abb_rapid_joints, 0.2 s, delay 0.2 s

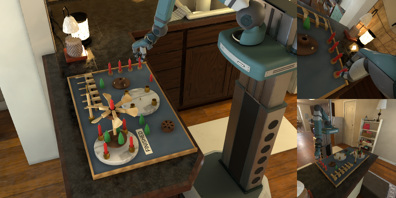R joints 55 55 111 -24 0, 376 -431 986, 0 -1 -100, 57 -82 1, 2, tips 15 34 125, 16 58 126, 6 43 75. Torso joints 885. Base. Camera 955 994 2008, -31 -70 -65, -91 41 -1
MoveAbsJ [55.4,55.5,111.0,-23.8,-0.2], vmax, fine, tool0;
g_MoveTo 2.2;
Set_thumb [15.0,33.6,124.8];
Set_index [15.7,58.3,126.4];
Set_middle [6.4,43.4,74.6];
Set_torso [884.9];
Set_base [0.0,0.0,0.0];

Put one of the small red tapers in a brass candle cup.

MoveAbsJ [55.4,54.8,111.4,-23.5,-0.2], vmax, fine, tool0;
g_MoveTo 0.4;
Set_thumb [17.0,49.9,118.6];
Set_index [18.9,41.9,119.2];
Set_middle [6.4,43.5,69.9];
